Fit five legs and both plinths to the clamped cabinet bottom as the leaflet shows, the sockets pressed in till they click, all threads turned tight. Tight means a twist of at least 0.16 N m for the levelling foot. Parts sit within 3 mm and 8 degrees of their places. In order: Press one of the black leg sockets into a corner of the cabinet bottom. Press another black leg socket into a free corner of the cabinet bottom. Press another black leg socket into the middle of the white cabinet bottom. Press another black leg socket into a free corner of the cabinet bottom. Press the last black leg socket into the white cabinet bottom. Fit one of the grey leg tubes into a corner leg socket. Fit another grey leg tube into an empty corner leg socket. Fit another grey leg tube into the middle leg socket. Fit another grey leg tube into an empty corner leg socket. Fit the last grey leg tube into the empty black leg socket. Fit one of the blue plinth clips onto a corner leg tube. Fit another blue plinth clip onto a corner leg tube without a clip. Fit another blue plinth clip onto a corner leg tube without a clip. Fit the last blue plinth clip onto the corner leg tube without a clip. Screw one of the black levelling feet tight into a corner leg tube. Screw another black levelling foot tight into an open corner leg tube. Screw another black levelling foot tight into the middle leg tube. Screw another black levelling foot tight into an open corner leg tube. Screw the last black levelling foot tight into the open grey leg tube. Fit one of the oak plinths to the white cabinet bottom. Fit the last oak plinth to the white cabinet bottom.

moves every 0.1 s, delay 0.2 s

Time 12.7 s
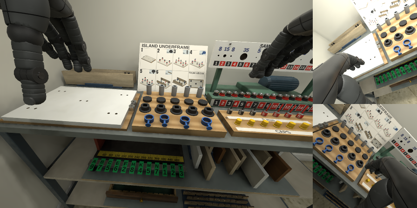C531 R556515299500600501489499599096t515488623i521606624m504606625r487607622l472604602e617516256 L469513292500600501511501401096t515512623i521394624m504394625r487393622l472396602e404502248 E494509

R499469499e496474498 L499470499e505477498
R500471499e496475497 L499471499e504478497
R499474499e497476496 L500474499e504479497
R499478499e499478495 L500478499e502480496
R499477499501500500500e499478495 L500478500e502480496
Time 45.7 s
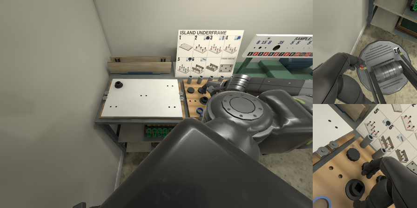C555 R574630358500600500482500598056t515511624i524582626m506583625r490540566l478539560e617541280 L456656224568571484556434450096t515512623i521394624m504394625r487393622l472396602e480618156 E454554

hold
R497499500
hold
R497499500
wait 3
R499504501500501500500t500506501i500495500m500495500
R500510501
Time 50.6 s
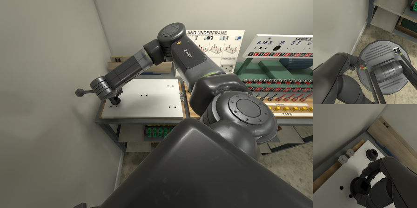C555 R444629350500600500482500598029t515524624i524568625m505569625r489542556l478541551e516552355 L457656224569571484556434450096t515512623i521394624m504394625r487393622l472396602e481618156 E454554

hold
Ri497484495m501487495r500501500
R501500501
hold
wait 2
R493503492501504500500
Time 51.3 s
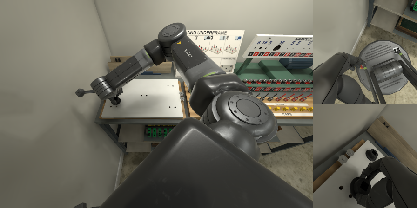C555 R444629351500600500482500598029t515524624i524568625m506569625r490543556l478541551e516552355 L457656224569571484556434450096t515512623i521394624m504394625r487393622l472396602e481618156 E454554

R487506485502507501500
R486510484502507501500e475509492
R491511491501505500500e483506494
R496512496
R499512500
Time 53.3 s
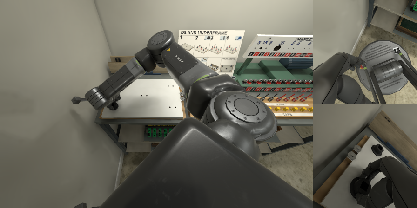C555 R440636346499600502491498600029t515524624i524568625m506569625r490543556l478541551e507557352 L457656224569571484556434450096t515512623i521394624m504394625r487393622l472396602e481618155 E454554

Rt500499500i500499500m500499500
Ri500501500m500501500
R500496499t500499500i500502500m500502500
R500490499t500499500i499502500m500502500
R501484500t500498500i499502500m500502500
R506484503t500492500i499509500m500509500r500498503l500500502
R515488507500501500500t500490500i500512500m501511500r500499503l500499503
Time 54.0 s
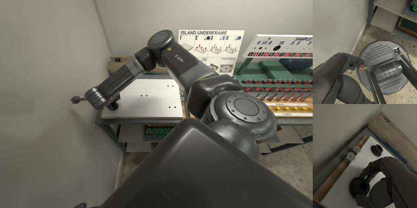C555 R440635346499600502491498600035t515522624i524571626m505572625r490543556l478541551e508556352 L457656224569571484556434450096t515512623i521394624m504394625r487393622l472396602e481618156 E454554

R530493512500502500500i500509500m501508500r500498507l501497504
R543495516500503500500l501498505e542492511
R556496519500503500500m500501500r500500504l500500503e555490511
R563497520500503500500r500500502l501500503e564490508
R569498519499503499500r500500502
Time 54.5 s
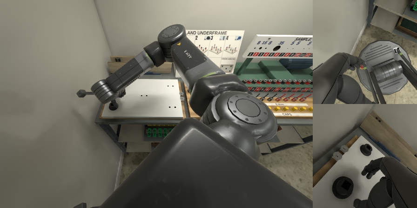C555 R450629350499600502493498600055t515512624i524582626m506582625r490541562l478539556e519553356 L457656224569571484556434450096t515512623i521394624m504394625r487393622l472396602e481618156 E454554

R569497517499504499500l501500502
R569498514500504499500
R568498513500504500500r500499501l500500501
R569499511500504500500
R569499510500504500500
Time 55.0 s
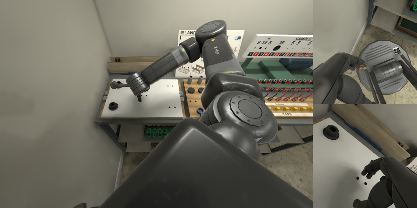C555 R482628358499600501498499600056t515511624i524582626m506582625r490541565l479539559e552550356 L457656224569571484556434450096t515512623i521394624m504394625r487393622l472396602e481618155 E454554

R570500507500503499500
R570500506499503499500
R570500504499504499500e568506434
R570499503500504499500
R568500500500504500500
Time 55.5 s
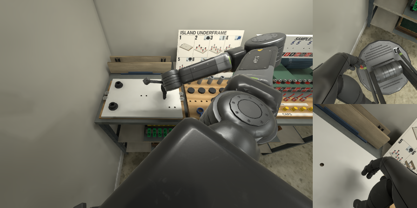C555 R516628363499600501504499600056t515511624i524582626m506582625r490540566l479539559e589552338 L457656224569571484556434450096t515512623i521394624m504394625r487393622l472396602e480618156 E454554

R570500499500504500500
R571501498500504500500
R571501496500504499500
R569501493500504499500e514485437
R568501492500504499500
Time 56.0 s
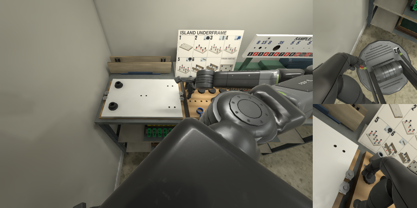C555 R551628364499600500510500599056t515511624i524582626m506582625r490540566l479539559e613552303 L456656224569571484556434450096t515512623i521394624m504394625r487393622l472396602e480618156 E454554

R563502491500503500500
R556502490500503500500
R542503491e499481477
R528503493500502499500e498483491
R514503496e498489499
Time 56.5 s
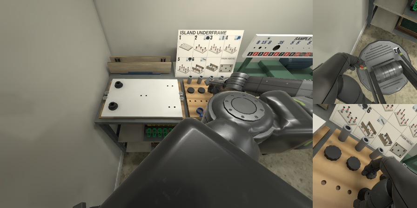C554 R583629360500600500516500599056t515511624i524582626m506582625r490540566l479539559e617542279 L456656224568571484556434450096t515512623i521394624m504394625r487393622l472396602e480618156 E454554

hold
hold
hold
hold
hold
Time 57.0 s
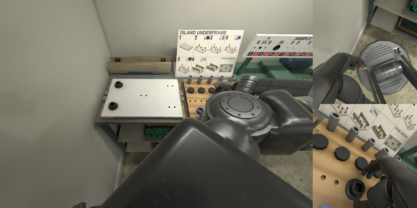C555 R591631358500600500517500598056t515511624i524582626m506582625r490540566l479539559e617538277 L456656224568571484556434450096t515512623i521394624m504394625r487393622l472396602e480619156 E454554

hold
R497498500
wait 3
R499504500t500503501i500498500m500497500
R499510501500500501500t500506501i500495500m500495500
R499514501m500495500
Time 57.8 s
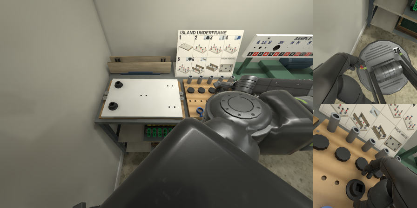C555 R590630358500600500517500598056t515511624i524582626m506582625r490540566l479539559e617538277 L456656224568571484556434450096t515512623i521394624m504394625r487393622l472396602e480618156 E454554

R499513500t500504500i500495500m500495500
R498508500t500504500i500494500m500495500
Rt500504500m500495500
Rt500504500i500494500m500495500
R499499500t500505500i500494500m500495500
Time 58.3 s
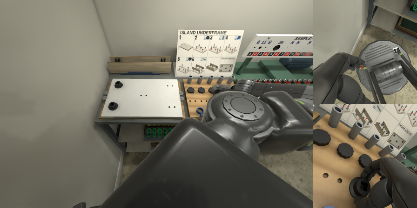C555 R590636358499600500517500598041t515518625i523574626m506574625r490540566l479539559e617542278 L456656224568571484556434450096t515512623i521394624m504394625r487393622l472396602e480618156 E454554

R499499500500499500500t500505500i500494500m500495500
R499498500t500501500i500499500m500495500
R499494500t500503499i500497499m500499499
R499490500t501514497i499493498m500496498r500500499l500500499
R499485500t502525493i499488497m500491496r500500497l501500497
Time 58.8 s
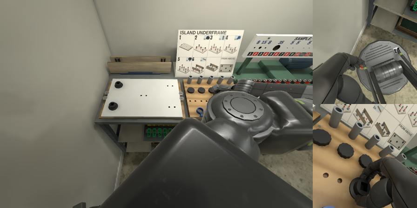C555 R590636358499600500517500599033t515520625i524569626m506568626r490540566l479539559e617542278 L456656224568571484556434450096t515512623i521394624m504394625r487393622l472396602e480618156 E454554

R497483500t503532490i498484496m500487495
R492484500t503530490r500500497
R483487502i498483495m499486495r500500497l501501497
R470489504
R456491506r500500497
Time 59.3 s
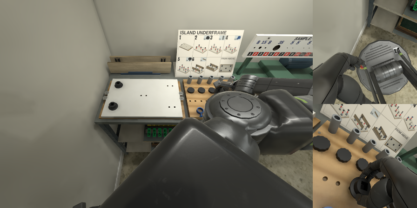C554 R589629358499600500517500599030t514524624i524569626m507569625r490540563l479539557e616537277 L456656224568571484556434450096t515512623i521394624m504394625r487393622l472396602e480618156 E454554

R444493507i497484495r500501497l500500498
R436494508
R432495509
R432496509t504528491r500501498l500501498
R432498509
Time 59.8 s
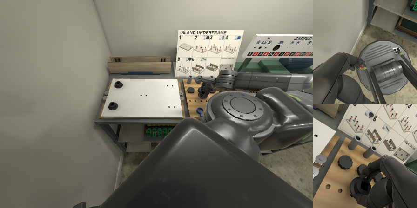C554 R565626361499600500517500599029t514524624i525568626m506568625r490541559l479540553e616543288 L456656224568571484556434450096t515512623i521394624m504394625r487393622l472396602e480618156 E454554

R432498508
R432499508m500487495r500501499l500501499
R432500508
R432501508
R432501508
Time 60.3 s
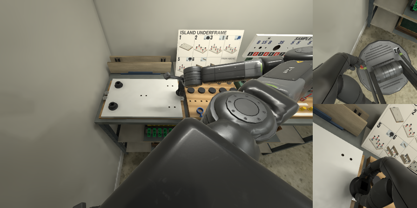C555 R533625365499600500517500599029t516524624i525568626m506568625r490542557l478541551e604550321 L457656224568571484556434450096t515512623i521394624m504394625r487393622l472396602e480618156 E454554

R431501508e434501552
R433503508e432500543
R439504508e437499533
R448506506
R461506505500500500500
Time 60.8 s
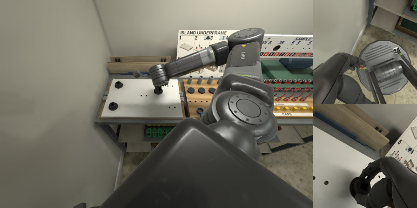C555 R501627369499600500517500599029t516524624i525568626m506568625r490542556l478542551e574552348 L457656224568571484556434450096t515512623i521394624m504394625r487393622l472396602e480618156 E454554

R474506502
R487503501t501529491i497483495r499501499
R495501500
hold
hold
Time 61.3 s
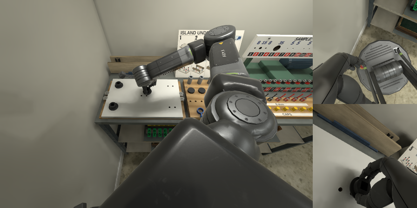C555 R487630370500600500517500599029t515524624i524568626m506568625r490543556l478542551e556553355 L457656224568571484556434450096t515512623i521394624m504394625r487393622l472396602e481618155 E454554

hold
hold
R499500500
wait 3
R491502496501500501500
R483505492
R482509491501499501500
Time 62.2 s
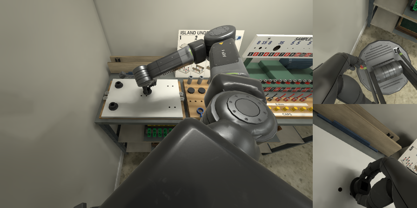C555 R487630370499600500517500599029t514523624i524568626m506568625r490543556l478542551e556553355 L457656224568571484556434450096t515512623i521394624m504394625r487393622l472396602e481618156 E454554

R487511494501499501500
R494512497
R498512499
R499512500e495502501
R500515500
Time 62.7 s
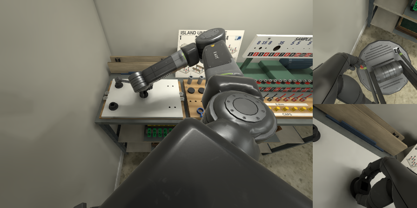C555 R482634367497600502516499599029t514524624i524568626m506568625r490543556l478542551e550556356 L457656224569571484556434450096t515512623i521394624m504394625r487393622l472396602e481618156 E454554

R500517500
R500520500t504529491i498485496
hold
hold
R501513500
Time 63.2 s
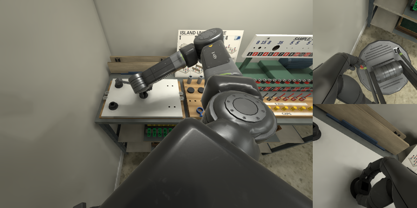C554 R481636369496600502516498599029t513524624i524568626m505568625r490543556l478542551e548556358 L457656225568571484556434450096t515512623i521394624m504394625r487393622l472396602e480618157 E454554

R501508500
R501503500
R500498500
R500497499
hold
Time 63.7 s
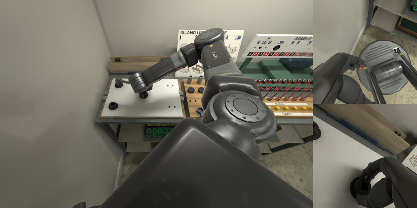C555 R482636368497600501516499599029t514524624i524568626m506568625r490543556l478542551e549556357 L457656224569571484556434450096t515512623i521394624m504394625r487393622l472396602e480619156 E454554

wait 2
R499497500t502522494i498488497m500490497
Rt500508499i499496499m500496499
Rt500499500i500501500m500501500
R499496500t500499500i500501500
R499489500t500499500i500502500m500502500
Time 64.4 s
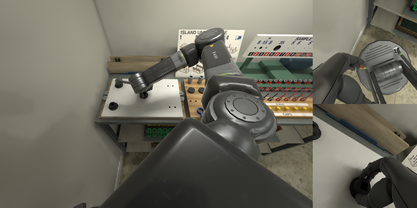C555 R482636367497600501516499599031t514523625i525569626m506569625r490543556l478542551e550556356 L457656224569571484556434450096t515512623i521394624m504394625r487393622l472396602e481618155 E454554

R500483500t500498500i500502500m500502500
R506483500t500495500i500507500m500506500r500499501l500499501
R516489500500501500500t500491500i499511500m500511500r500499502
R532493501500502500500t501491500i499510500m500510500r500498506l500499504
R546494501500503500500i499506499r500499504e546492486
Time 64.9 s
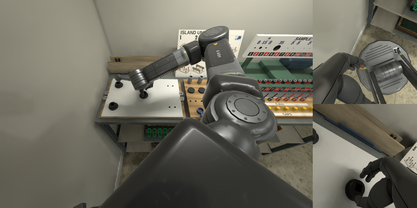C555 R484630367497600502516499599041t514518625i525575626m506574625r490542556l478541551e552554356 L457656224569571484556434450096t515512623i521394624m504394625r487393622l472396602e481618156 E454554

R558495501499504499500l501499506
R566496500499504499500r501498503
R569498499499505499500r501498503l501499504
R570498497500505499500r500499503
R569498497500504499500t500501500
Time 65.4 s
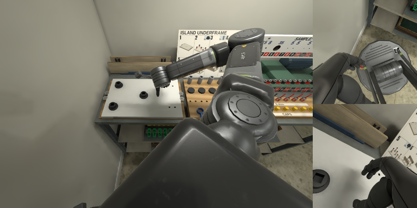C555 R509628368498600501522499598056t515511625i524583625m506582625r490540562l478539558e575552348 L457656224569571484556434450096t515512623i521394624m504394625r487393622l472396602e481618155 E454554

R569498496500504499500r500501501l500500501
R570499496499505499500r500501501e551496433
R570499495499505499500r500501501e543495430
R569500494500505499500r500500502
R569500493500504499500r500500501
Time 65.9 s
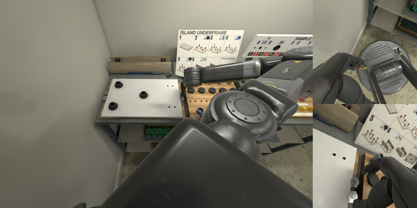C555 R544627367499600500529500596056t515511625i524583625m506582625r490540565l478539560e604550321 L457656224569571484556434450096t515512623i521394624m504394625r487393622l472396602e480618156 E454554

R569500492500504499500
R569500492500505500500
R569501490500505500500e507483448
R568501490500505499500e504484454
R563502489500504499500
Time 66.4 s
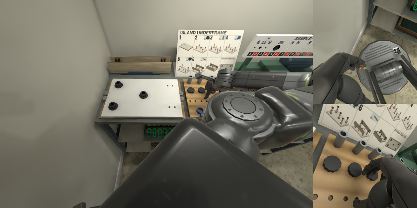C555 R578628363499600500536500593056t515511625i524583625m506582625r490540566l478539560e616544291 L456656224569571484556434450096t515512623i521394624m504394625r487393622l472396602e480618156 E454554

R556503490500504499500e498481478
R542504491e497480491
R527503494500502499500e498486496
R513502497
hold
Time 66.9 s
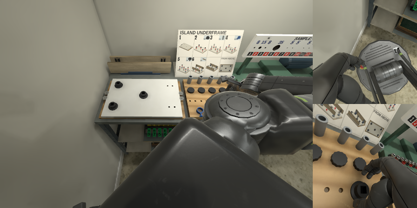C554 R605630359500600500541500591056t515511625i524583625m506582625r490540566l478539560e616535277 L456656224568571484556434450096t515512623i521394624m504394625r487393622l472396602e479619156 E454554

hold
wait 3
R498498501
hold
R498498500
hold
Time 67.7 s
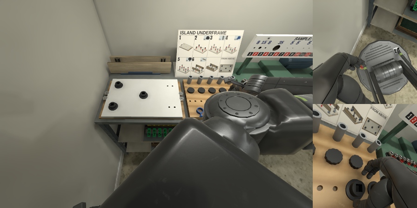C554 R607631358500600500542500591056t515511625i524583625m506582625r490540566l478539560e616534277 L456656224568571484556434450096t515512623i521394624m504394625r487393622l472396602e480618156 E454554

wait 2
R499505500t500504500i500495500m500495500
R499510500500501501500
R499514500t500505500i500495500m500495500
R499513500500500500500t500504500i500495500m500495500
R499508500t500504500i500495500m500495500
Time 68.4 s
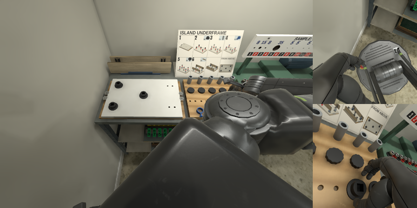C554 R607632358500600500542500591050t515514625i524579625m506579625r490540566l478539560e616536277 L456656224569571484556434450096t515512623i521394624m504394625r487393622l472396602e480618156 E454554

Rt500504500i500495500m500495500
Rt499504500i500495500m500495500
R499499500500499500500t499505500i500496500m500495500
R499499500t500505500i500495500m500495500
R499498500t500502500i500495500m500495500
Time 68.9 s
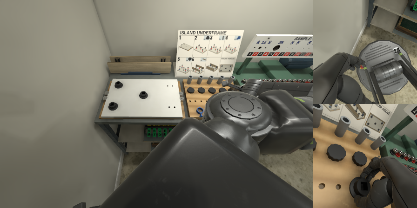C554 R607636358500600500542500591037t515520625i524572625m506572625r490540566l478539560e617539278 L456656224568571484556434450096t515512623i521394624m504394625r487393622l472396602e479618156 E454554

R498494500t500502499i499500500m500499499
R498489500t501513497i499496499m500495498r500500499l500500499
R499485500t502525493i499492497m500491496r500500497l501500497
R498483500t503530490i499486496m500486495
R493483502t502528491r500500497
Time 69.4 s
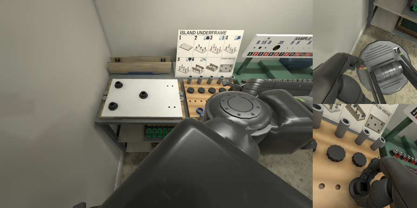C555 R607635358500600500542500591032t515522624i523569625m506569625r490540566l478539560e616537278 L456656224568571484556434450096t515512623i521394624m504394625r487393622l472396602e479618156 E454554

R485484505m500485494r500500497l501500497
R472484511
R461484516r500500497
R450485521r500500497l500500498
R443487524
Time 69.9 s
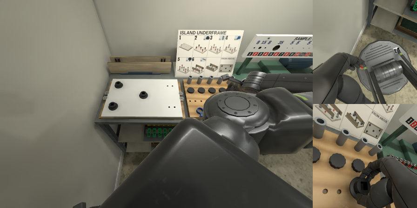C554 R602627360500600500542500591029t515524624i525569625m506568625r491540561l479539555e615532279 L456656224568571484556434450096t515512623i521394624m504394625r487393622l472396602e479618156 E454554

R439488526
R440490525t503528491r499501498l500501498
R440492525
R438494525
R439496525
